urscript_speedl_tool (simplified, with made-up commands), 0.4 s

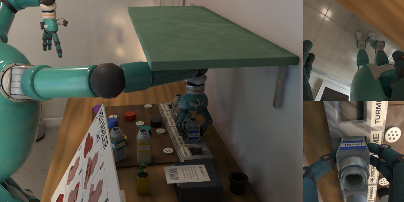R 138 545 999, -1 100 1, -99 0 -14, 41, tips 0 -29 145, 12 29 147, -12 29 147. L -446 398 1498, 0 100 0, 60 0 -80, 126, tips 0 75 145, 12 -74 147, -12 -74 147. Base. Camera 617, 0 40 92, 100 0 0

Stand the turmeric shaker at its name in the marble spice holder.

right: speedl(in_tool([0.006, 0.000, -0.048, 0.00, 0.00, 0.00]), a=5)
right: rq_move(143)
right: set_thumb([0.000, -0.017, 0.000])
right: set_index([0.000, 0.016, 0.000])
right: set_middle([0.000, 0.016, 0.000])
left: speedl(in_tool([0.000, 0.000, 0.000, 0.00, 0.00, 0.00]), a=5)
left: rq_move(0)
left: set_thumb([0.000, 0.000, 0.000])
left: set_index([0.000, 0.000, 0.000])
left: set_middle([0.000, 0.000, 0.000])
set_base([0.000, 0.000, 0.000])
